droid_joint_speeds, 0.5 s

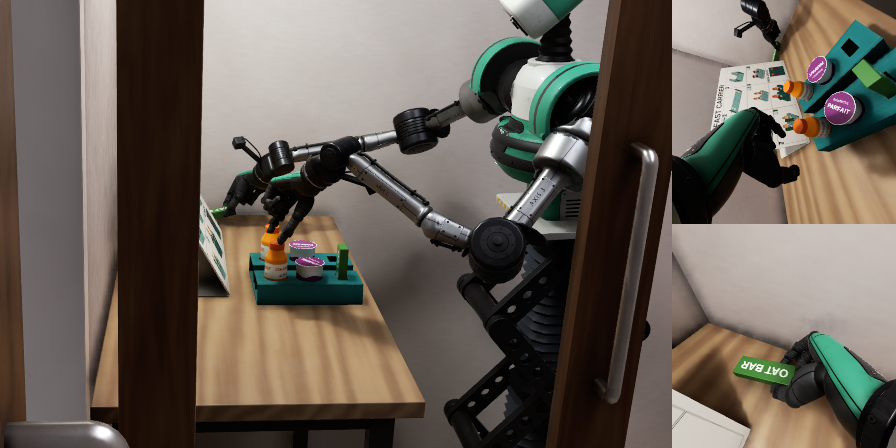R joints 46 43 -46 63 11 -62 121, 642 -476 37, 52 3 -85, 8 -100 1, 18, tips 15 24 124, 15 69 125, 6 45 63, -10 42 56, -22 41 51. L joints 39 24 -33 101 45 -70 -46, 559 63 150, 45 11 -88, -24 97 0, 32, tips 15 -15 124, 15 -79 125, 7 -44 75, -10 -40 66, -21 -39 60. Torso joints 298. Base. Camera 702 1785 699, -14 -95 -29, -99 13 6

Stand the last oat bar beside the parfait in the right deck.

[0.05, 0.53, -0.04, 0.85, 0.73, -0.21, -1.14, 0.97, 0.003, 0.017, -0.006, 0.002, -0.015, -0.007, 0.000, 0.000, 0.000, 0.000, 0.000, 0.000, 0.000, 0.000, 0.000, 0.00, 0.00, 0.00, -0.01, 0.00, 0.00, 0.00, 0.67, 0.000, 0.000, 0.000, 0.000, 0.000, 0.000, 0.000, 0.000, 0.000, 0.000, 0.000, 0.000, 0.000, 0.000, 0.000, 0.001, 0.000, 0.000, 0.000]
